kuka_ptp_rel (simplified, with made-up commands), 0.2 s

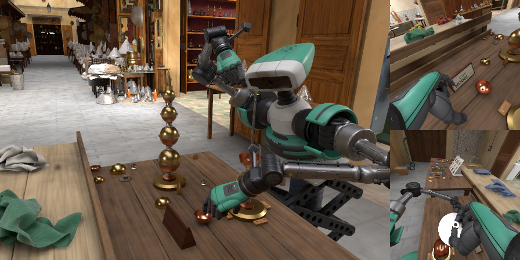R joints 147 25 -78 89 136 -70 25, 412 104 444, -39 26 -88, 51 86 3, 4, tips 17 34 106, 18 61 108, 7 45 63, -10 42 56, -22 42 51. L joints 108 80 -86 111 105 -48 13, 561 232 112, -15 -39 -91, -94 35 0, 50, tips 15 -2 125, 15 -91 126, 7 -44 74, -10 -40 66, -21 -39 59. Torso joints 68. Base. Camera 950 877 578, -41 -87 -29, -91 42 2

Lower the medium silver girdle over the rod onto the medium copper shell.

R: PTP_REL {A1 0.53, A2 -0.48, A3 0.62, A4 2.25, A5 -0.04, A6 1.36, A7 3.13}
R: GRIP(0.0)
L: GRIP(50.2)
